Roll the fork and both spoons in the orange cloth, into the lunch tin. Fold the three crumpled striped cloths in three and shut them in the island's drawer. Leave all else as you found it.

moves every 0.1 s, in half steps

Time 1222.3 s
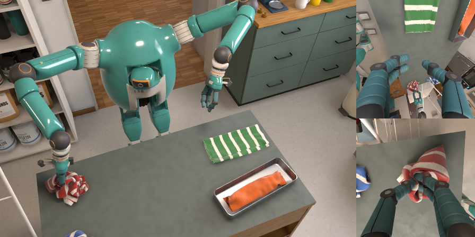C550 R375787409480596481467511594000t500494646i512505648m488506647e346702474 L527757485478588458532466412026t500522645i512479647m488479646e572689576

R507458503495500497500
R507458505495500495500
R509458506495500495500e489482516
R511458506495498495500
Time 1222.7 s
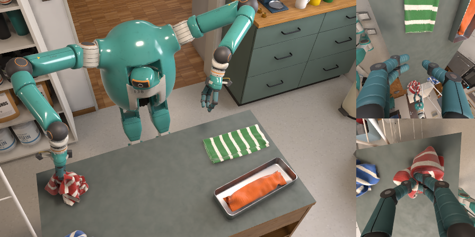C550 R377778410483596477467516593000t500494646i512505648m488506647e343698478 L527758485478588458532466412026t500522645i512479647m488479646e572690576

R513460506497498494500
R513458506497500494500
R514460508495500497500
R514462508495500497500
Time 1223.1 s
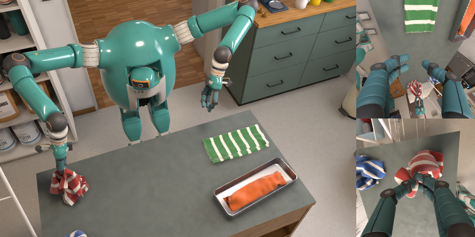C550 R380769411486596474467520592000t500494646i512505648m488506647e340696481 L527757485478588458532466412026t500522645i512479647m488479646e572690576

R509476506
R504494501500500498500
hold
hold
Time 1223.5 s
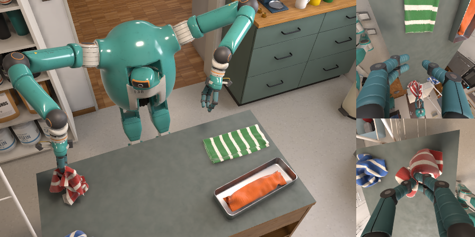C550 R381768412487596474467521592000t500494646i512505648m488505647e340696482 L527757485478588458532466412026t500522645i512479647m488479646e572690576

hold
hold
hold
hold
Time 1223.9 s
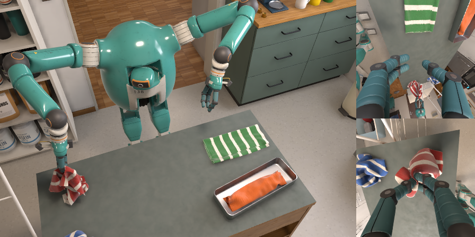C550 R381768412487596474467521592000t500494646i512505648m488505647e340696482 L527757485478588458532466412026t500522645i512479647m488479646e572690576

hold
hold
hold
hold
hold
